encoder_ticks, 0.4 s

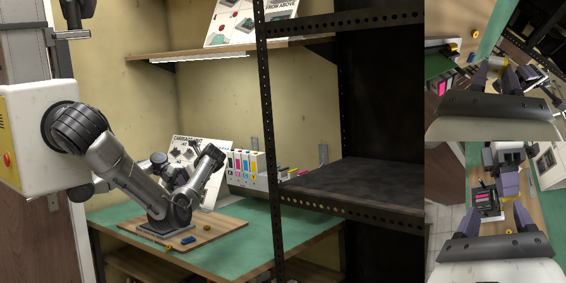R joints 36 -5 -28 76 61 -82 121, 543 110 205, -7 81 -58, 100 8 0, 65. L joints 28 24 -18 76 90 -79 31, 568 180 154, 9 -89 -46, 34 -40 85, 29. Torso joints 494. Base. Camera -376 -1344 678, 57 80 -20, 80 -59 -10
2452,1990,1725,2912,2742,1118,3424,65,2365,2317,1842,2908,3068,1148,2400,29,494,0,0,2048

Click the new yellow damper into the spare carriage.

2451,1989,1724,2912,2739,1121,3424,65,2366,2296,1840,2895,3149,1054,2183,24,494,0,0,2048
